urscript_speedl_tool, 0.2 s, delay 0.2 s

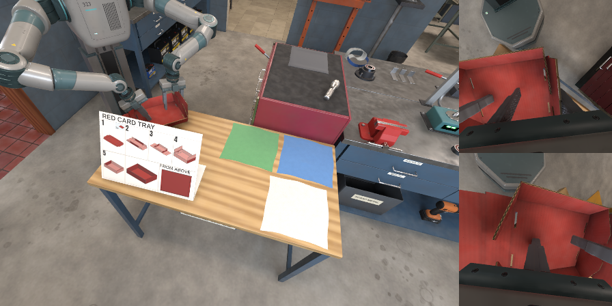R -381 833 889, 30 94 18, 81 -35 48, 0. L -259 815 984, -9 99 -5, 86 10 50, 80. Base. Camera 1650, 6 78 62, 100 -8 0

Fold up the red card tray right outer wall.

speedl(in_tool([0.000, 0.000, 0.000, 0.00, 0.00, 0.00]), a=5) # right
rq_move(255) # right
speedl(in_tool([0.003, 0.000, 0.029, -0.07, 0.02, -0.01]), a=5) # left
rq_move(96) # left
set_base([0.000, 0.000, 0.00])
